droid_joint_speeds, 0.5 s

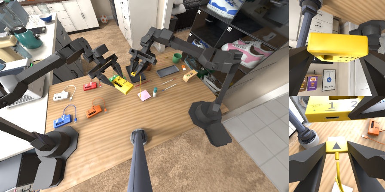R joints 45 19 68 54 92 96, 265 -35 288, -57 57 -60, 74 68 -5, 25. L joints 47 12 77 -126 -91 89, 227 51 291, -59 -54 -59, 67 -74 1, 54. Camera -93 -13 653, 51 -10 -86, -20 -98 0

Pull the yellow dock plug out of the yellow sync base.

[-0.12, 0.00, 0.00, 0.00, 0.08, -0.05, 0.78, 0.00, -0.05, 0.08, -0.01, 0.00, -0.01, 0.33]
